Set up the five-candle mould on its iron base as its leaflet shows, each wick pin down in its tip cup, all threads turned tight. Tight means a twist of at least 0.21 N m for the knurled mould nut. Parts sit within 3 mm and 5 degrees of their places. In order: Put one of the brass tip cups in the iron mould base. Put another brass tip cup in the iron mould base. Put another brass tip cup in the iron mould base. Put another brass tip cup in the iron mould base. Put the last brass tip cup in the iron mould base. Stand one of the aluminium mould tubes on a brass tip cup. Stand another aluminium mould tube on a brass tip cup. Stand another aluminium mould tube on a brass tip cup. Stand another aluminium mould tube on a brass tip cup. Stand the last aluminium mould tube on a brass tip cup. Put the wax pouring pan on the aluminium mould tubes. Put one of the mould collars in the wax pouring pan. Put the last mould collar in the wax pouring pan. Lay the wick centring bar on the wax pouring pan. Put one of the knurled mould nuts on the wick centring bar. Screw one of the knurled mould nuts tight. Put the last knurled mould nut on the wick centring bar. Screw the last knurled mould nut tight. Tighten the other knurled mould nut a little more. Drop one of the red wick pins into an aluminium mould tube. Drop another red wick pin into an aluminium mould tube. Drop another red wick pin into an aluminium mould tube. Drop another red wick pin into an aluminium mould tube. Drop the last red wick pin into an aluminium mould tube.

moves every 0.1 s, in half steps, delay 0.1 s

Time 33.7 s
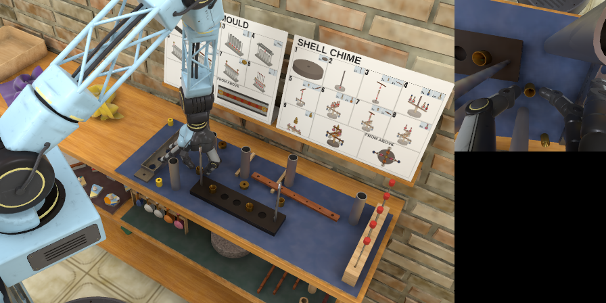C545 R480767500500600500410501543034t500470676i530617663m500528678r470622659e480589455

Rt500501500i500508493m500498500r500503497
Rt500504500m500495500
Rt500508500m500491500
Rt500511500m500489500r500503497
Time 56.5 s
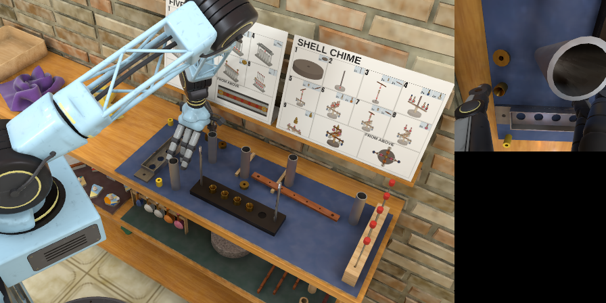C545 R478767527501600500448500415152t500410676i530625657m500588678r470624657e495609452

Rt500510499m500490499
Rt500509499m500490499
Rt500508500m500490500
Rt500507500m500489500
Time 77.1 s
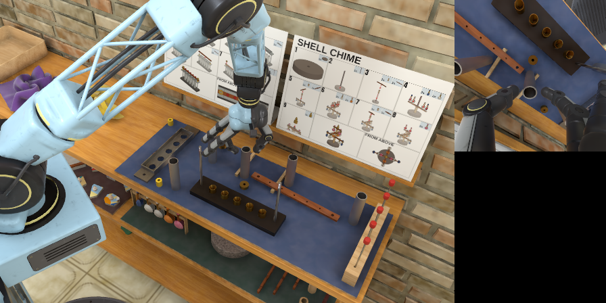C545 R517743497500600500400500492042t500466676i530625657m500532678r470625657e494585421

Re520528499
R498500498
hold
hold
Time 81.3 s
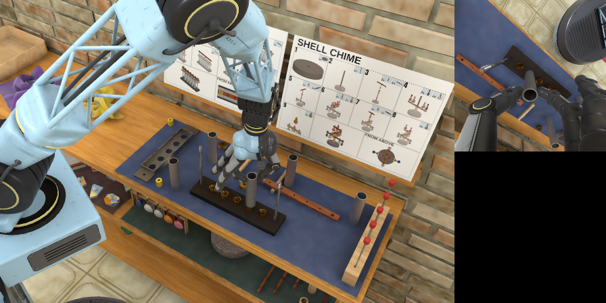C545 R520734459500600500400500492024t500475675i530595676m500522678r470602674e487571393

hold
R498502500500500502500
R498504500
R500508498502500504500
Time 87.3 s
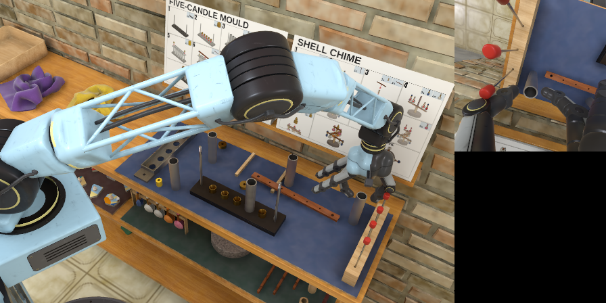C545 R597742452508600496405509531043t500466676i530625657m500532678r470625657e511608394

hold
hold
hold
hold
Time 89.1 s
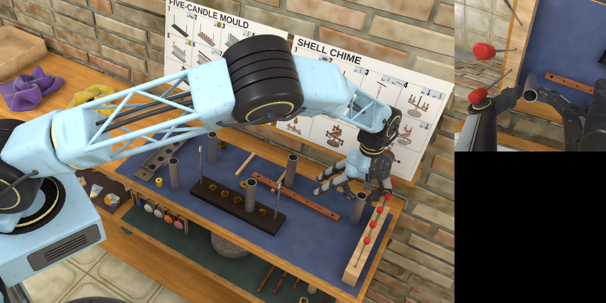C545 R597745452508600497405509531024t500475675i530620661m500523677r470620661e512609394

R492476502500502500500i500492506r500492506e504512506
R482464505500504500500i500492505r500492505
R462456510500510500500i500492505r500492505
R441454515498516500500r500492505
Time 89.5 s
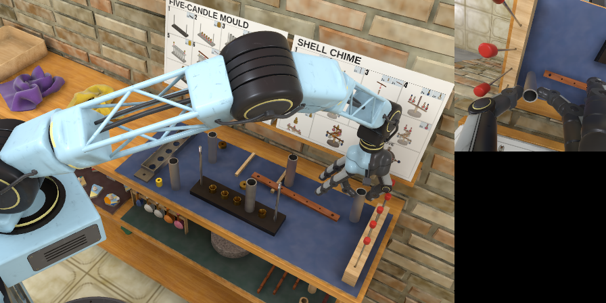C545 R596740453508600497406509532024t500475675i530611668m500522677r470610668e511606393

R421456514498524500500i500493504r500492505
R410458503498530500500
R405458487498534500500i500495503
R404458473500536502500i500496502
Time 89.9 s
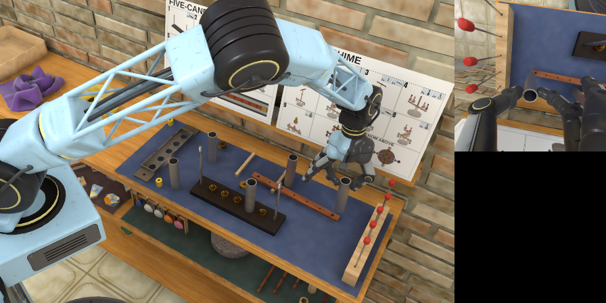C545 R582731454508600495412510547024t500475675i530603673m500522677r470601674e503591396

R408458465500538502500
R412460456498538502500
R412462458498538502500i500498501
R412464460500538502500
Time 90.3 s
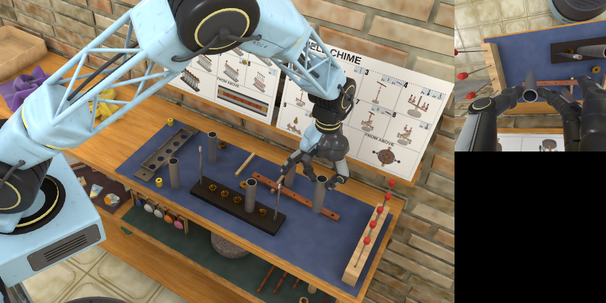C545 R563723447507599493427510568024t500475675i530599675m500522677r470599675e490574395

R414470462500538502500
R416478468498538502500e468472504
R421490482498538504500e477482511
R425500492500536502500e485490521
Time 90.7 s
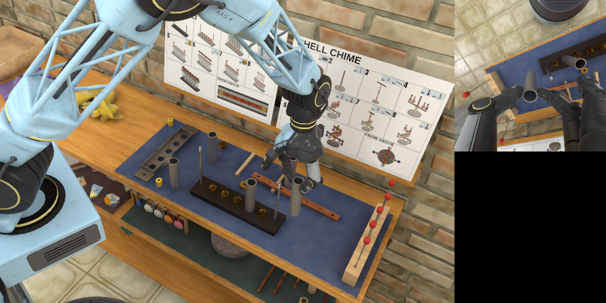C545 R546717440505600491449510585024t500475675i530597676m500522677r470599675e477562395

R432512505500536502500
R441522519500538502500
R456534532500538502500
R472542545500536500500
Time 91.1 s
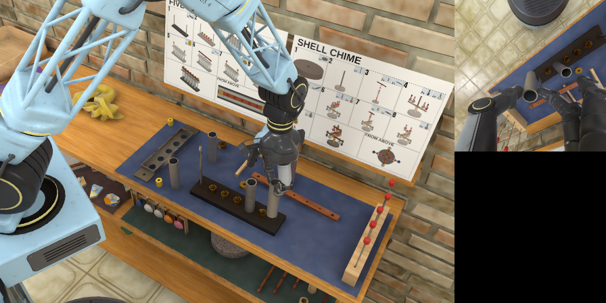C545 R532718440502600491473509596024t500475675i530597676m500522677r470599675e472558399

R487546551500534500500
R499548552500530500500
R504544544500524498500
R503538528500516498500
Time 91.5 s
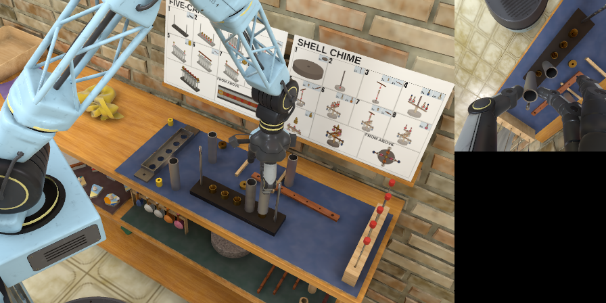C545 R529727450499600491498509600024t500475675i530597676m500522677r470599675e476563409

R501526514
R500514504
R498506500
hold
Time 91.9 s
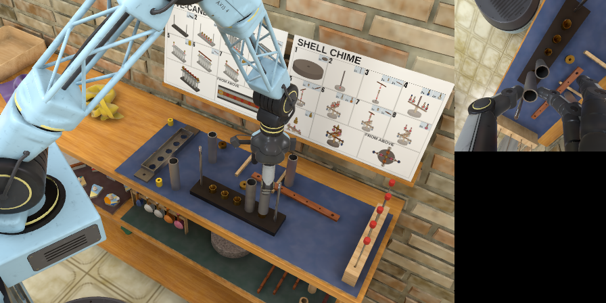C545 R530733454499600491505509599024t500475675i530597676m500522677r470599675e480567415

hold
hold
hold
hold
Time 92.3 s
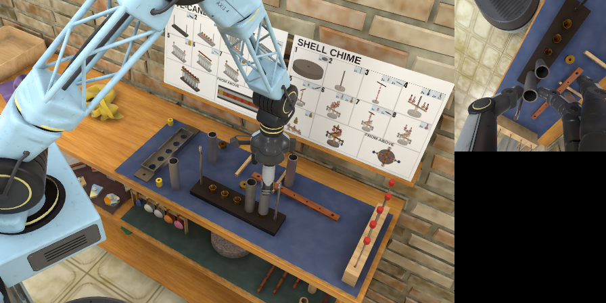C545 R530734454499600491505509599024t500475675i530597676m500522677r470599675e480567415

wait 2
R496500500502500500500
R496502498504500498500
R494502496506500498500
R494504496508500498500
R496508498508500498500
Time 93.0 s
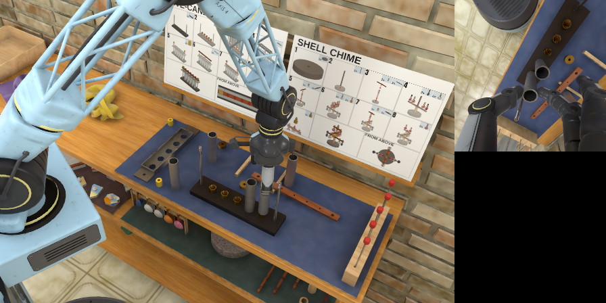C545 R529734454500600493505507600024t500475675i530597676m500522677r470599675e480567413

R496512498
R496512500
R498512500
R498512500
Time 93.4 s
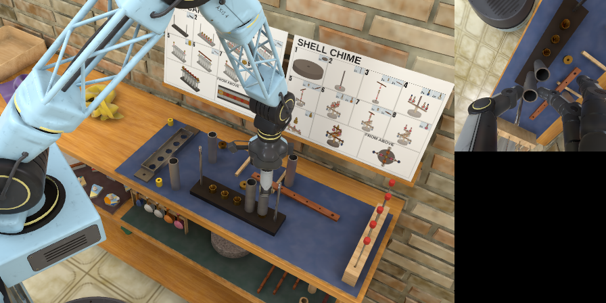C545 R529736454501600497505503600024t500475675i530597676m500522677r470599675e481567412

R498512498
R498512500
R498512500
R498510498
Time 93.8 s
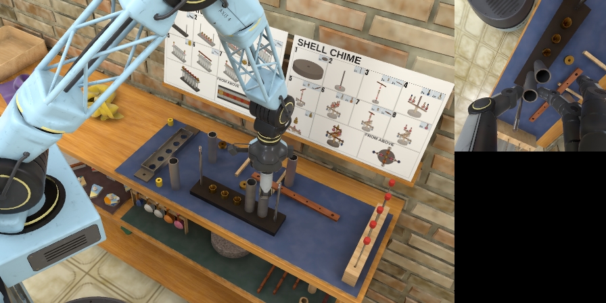C545 R529738454501600497505503600024t500475675i530597676m500522677r470599675e482569413

R498508498
hold
hold
hold
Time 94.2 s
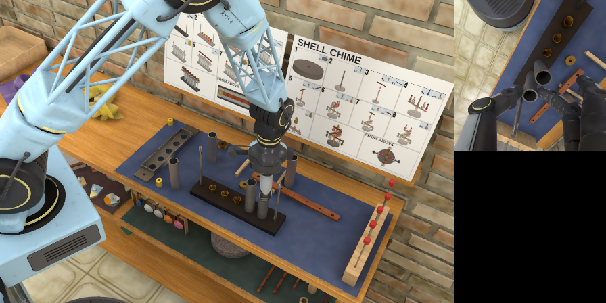C545 R529740454501600497505503600024t500475675i530597676m500522677r470599675e483570414

R498504498t500506499m500490497
Rt500501500m500499500
R498502500t500499500m500501500
R498500500
R498494500t500499500m500501500
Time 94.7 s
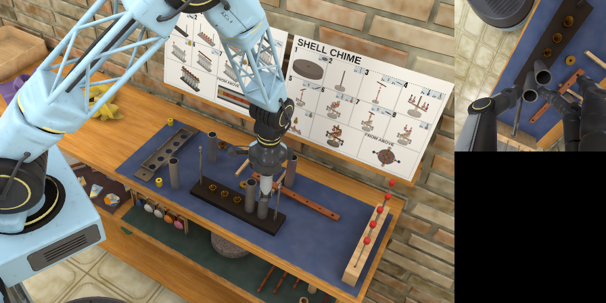C545 R529740454501600497505503600027t500474675i530597676m500524678r470599675e483570414

R496484500t500499500
R496464502500502500500t500495500i500502499m500505500r500502499
R494446506t500492500i500514492m500507500r500513492
R485432519500502500500i500517490r500519488
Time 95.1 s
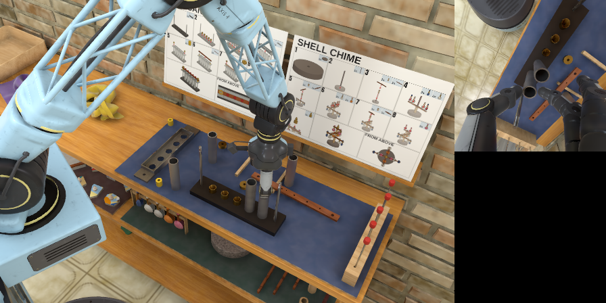C545 R529735454501600496506503600032t500472675i530598675m500527678r470600674e481568413

R470430532500502500500t500496500i500516490r500518487
R452444546502504500500i500512491r500512491
R437464555i500509492r500508493
R425488560i500509493r500506495
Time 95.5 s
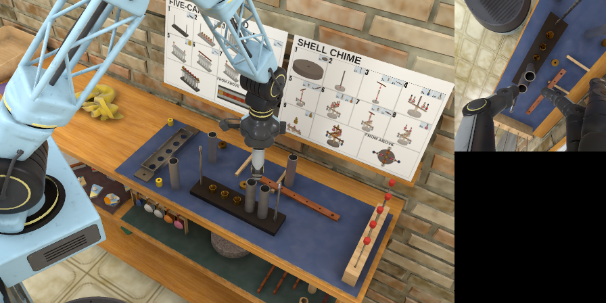C545 R523723460501600497507503600042t500466675i530616665m500532678r470619662e471559412

R415502564
R409514563502500502500
R409520559
R406522549i500501499
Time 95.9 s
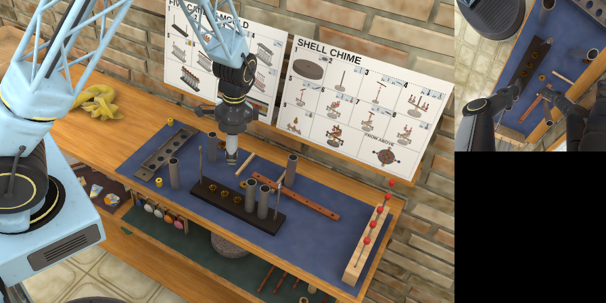C545 R505723474501600498508502600042t500466675i530624658m500532678r470625657e464556420

R404524543502498500500
R400524535
R397526527502498502500
R397526517502498502500
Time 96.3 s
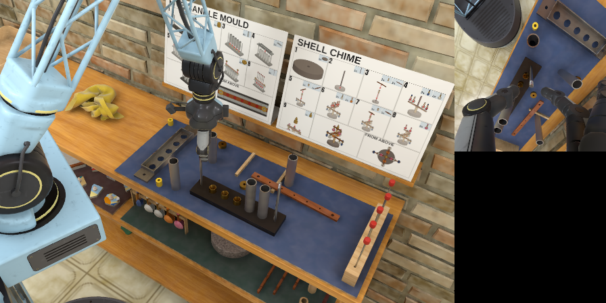C545 R487727481501600499508501600042t500466675i530625657m500532678r470625657e458556431

R400526511
R414526504500496500500
R434526501
R460524498
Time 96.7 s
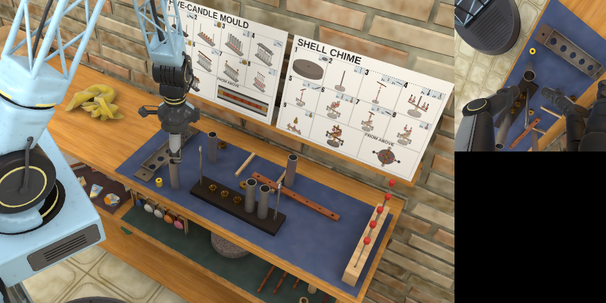C545 R466733484500600500505500600042t500466675i530625657m500532678r470625657e450555440

R480516499
R492508498
hold
hold
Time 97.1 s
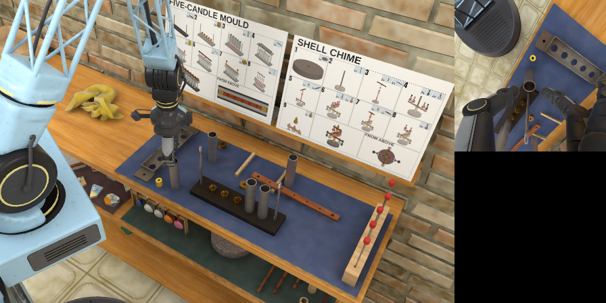C545 R462735484500600500505500600042t500466675i530625657m500532678r470625657e448556445

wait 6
R498502498
hold
hold
R498508498502500500500
R498514498
R498522496
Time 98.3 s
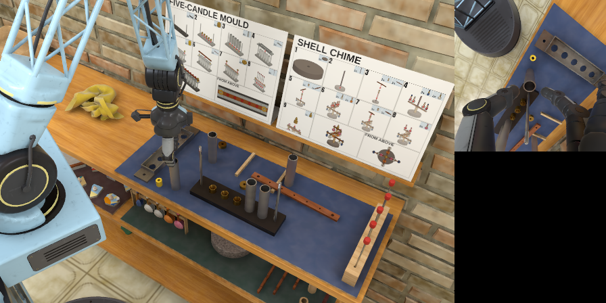C545 R463736484500600500505500600042t500466675i530625657m500532678r470625657e448557445

R498528498
R496532498
R498532498
R496526500
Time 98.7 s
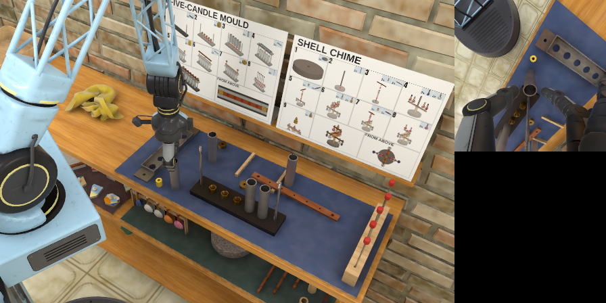C545 R463741483500600500505500600042t500466675i530625657m500532678r470625657e450560449

R498518500
hold
hold
hold
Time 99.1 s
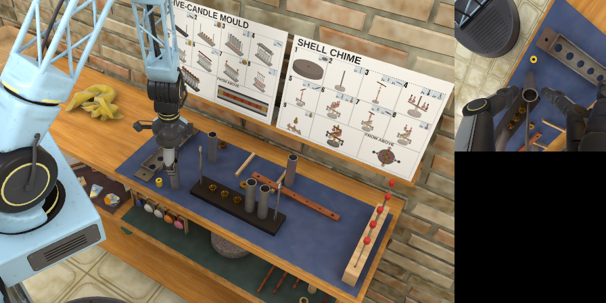C545 R463745484500600500505500600042t500466675i530625657m500532678r470625657e451563453

Rt500502500m500497500
Rt500506500m500493500
Rt500509500m500490500
Rt500511500m500489500
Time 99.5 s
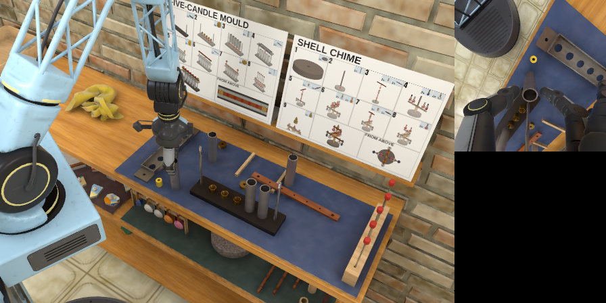C545 R463745484500600501505499600035t500469675i530625657m500528678r470625657e451563453

Rt500501500m500498499
Rt500504499i500497503m500492497r500498501
Rt500508497i500493506m500484494r500495505
Rt500512496i500493506m500480493r500493506
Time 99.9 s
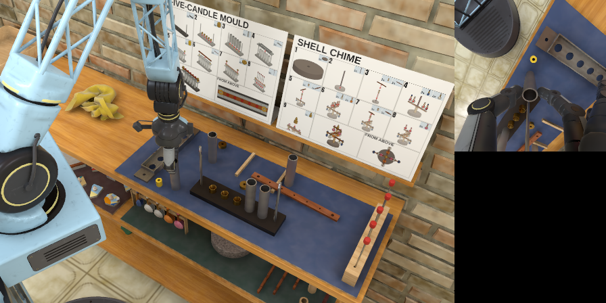C545 R463744484500600501505499600026t500473676i530624658m500523677r470623658e451563453

R498498498t500512496i500492506r500492506
R498490498t500514495i500492506r500492506
R500476494i500492506r500492506
R505458488i500492505r500492505
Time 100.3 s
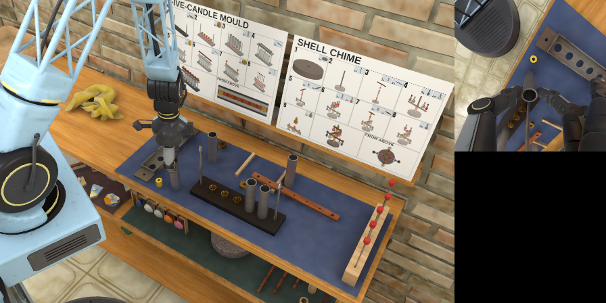C545 R463743483500600501505499600024t500474675i530614665m500521677r470614665e450562452

R517444473t500513496i500492505m500481493r500492505
R528438457i500492505r500492505
R541438444i500492505r500492505
R553440437502502502500i500492504r500492505e514472411
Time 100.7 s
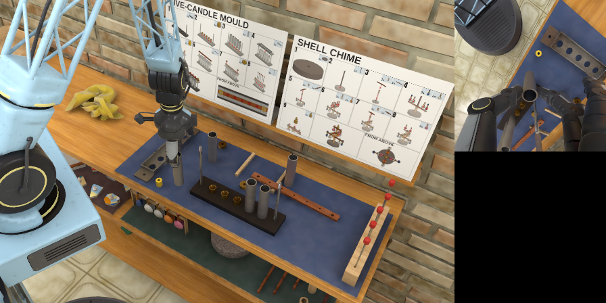C545 R467731477500600501505499600024t500474675i530605671m500522677r470605671e449554439

R563444441e508478425
R572456450e519492441
R577476472i500496502r500499500e538510466
R574506502e558530501
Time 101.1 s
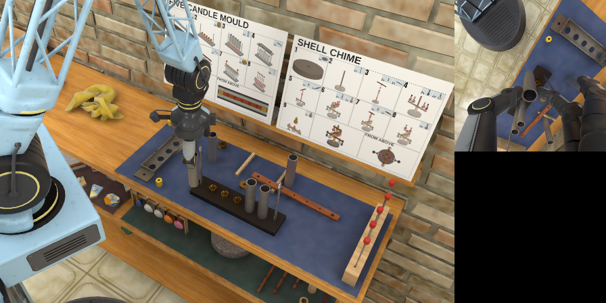C545 R481721466500600502506498600024t500474675i530598675m500522677r470598675e448548421

R558532531e570548536
R535552548498500498500r500498501e569558563
R517556549498498498500
R504548536
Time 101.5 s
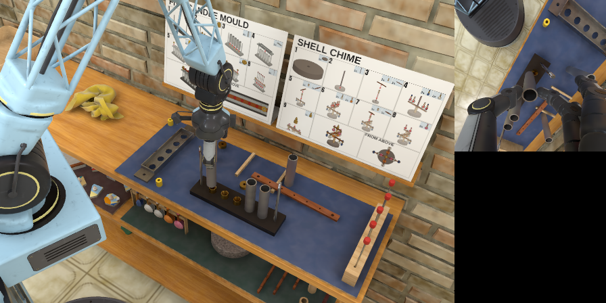C545 R492728473499600501506499600024t500474675i530595677m500522677r470597675e458554424

R499534518
R494518506
R496508500
hold
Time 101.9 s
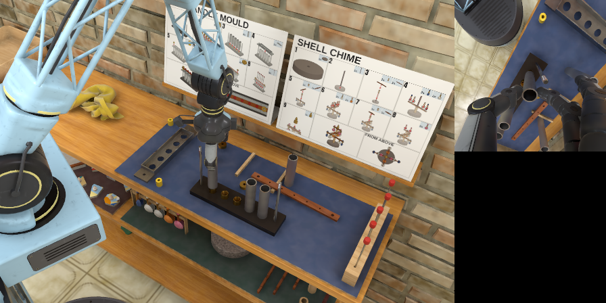C545 R492734477499600501505499600024t500474675i530595677m500522677r470596676e463559432

hold
hold
hold
hold
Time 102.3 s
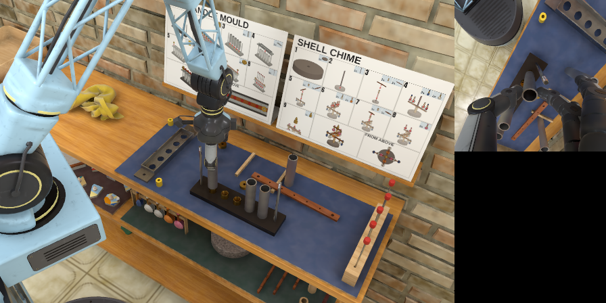C545 R492734477500600501505499600024t500474675i530595677m500522677r470596676e463559432

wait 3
R498502500
R496504500
R496508500
R496510500
R498512500
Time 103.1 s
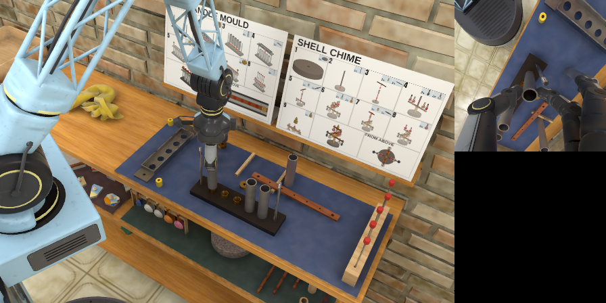C545 R492735477500600501505499600024t500474675i530595677m500522677r470596676e463560433

R498512500
R498512500
R498512500
R498512498
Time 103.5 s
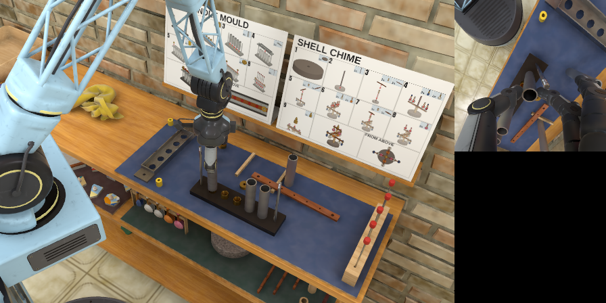C545 R492737477500600501505499600024t500474675i530595677m500522677r470596676e464561434

R498512498
R498512498
R498510500500500498500
R498508500
